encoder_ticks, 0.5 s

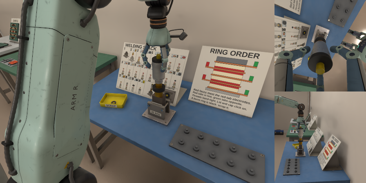R joints -6 12 82 -1 75 -163, 482 51 281, 0 0 -100, -98 18 0, 62, tips 0 -39 146, 34 19 146, -34 20 146. Torso joints 161. Base. Camera -42 -220 559, 66 50 -57, 55 -83 -8
1974,2181,2987,2031,2900,192,62,0,-39,146,34,19,146,-34,20,146,161,0,0,2048

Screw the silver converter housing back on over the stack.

1974,2181,2987,2031,2900,155,54,0,-35,146,30,17,146,-30,17,146,161,0,0,2048
